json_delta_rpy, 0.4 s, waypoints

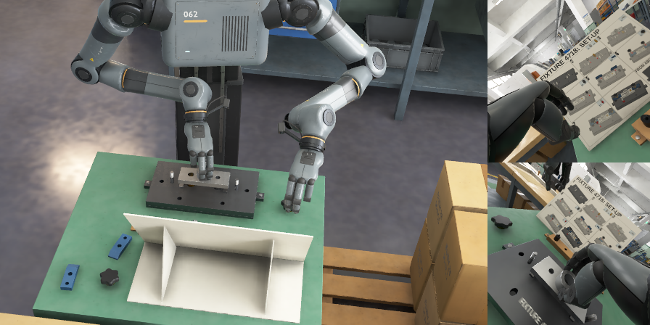R 282 -38 84, 13 1 -99, 99 2 13, 33, tips 17 22 123, 26 71 125, 6 72 125, -14 42 56. L 512 164 172, 32 -12 -94, -88 33 -34, 32, tips 17 -23 124, 26 -71 125, 6 -71 125, -13 -40 67. Base. Camera 1655 -152 1350, -74 12 -67, 12 99 5

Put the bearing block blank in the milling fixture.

{"right": {"position": {"x": -0.5, "y": 0.2, "z": -6.2}, "rotation": {"roll": 0.0, "pitch": -0.1, "yaw": 0.0}, "grip": 0.19, "thumb": {"thumb_x": 3.9, "thumb_y": 31.9, "thumb_z": -11.0}, "index": {"index_x": -0.9, "index_y": -16.5, "index_z": -4.2}, "middle": {"middle_x": 0.0, "middle_y": -16.6, "middle_z": -6.1}, "ring": {"ring_x": 0.2, "ring_y": -0.4, "ring_z": 0.7}}, "left": {"position": {"x": -0.3, "y": 0.1, "z": 0.1}, "thumb": {"thumb_x": -0.1, "thumb_y": 0.4, "thumb_z": -0.2}, "index": {"index_x": -0.3, "index_y": -0.2, "index_z": 0.0}, "middle": {"middle_x": 0.0, "middle_y": -0.2, "middle_z": 0.1}, "ring": {"ring_x": 0.0, "ring_y": 0.3, "ring_z": 0.2}}}
